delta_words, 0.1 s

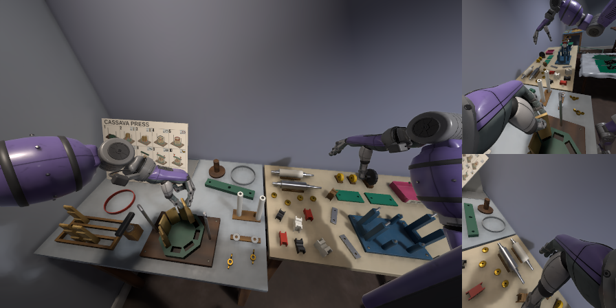R 394 365 379, 0 100 0, -29 0 96, 96, tips 15 -12 123, 21 106 124, 4 106 125, -13 107 122. L -142 416 260, 20 93 -32, -84 -1 -55, 5, tips 15 -36 125, 24 -56 125, 7 -56 126, -10 -40 65. Base. Camera 604, 0 65 76, 100 0 0

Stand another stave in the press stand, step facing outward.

R right 0 L right 6 down 35 away 5 tipaway 1 ccw 4 close 3t500499500i500502500m500501499r500499500 B500500500
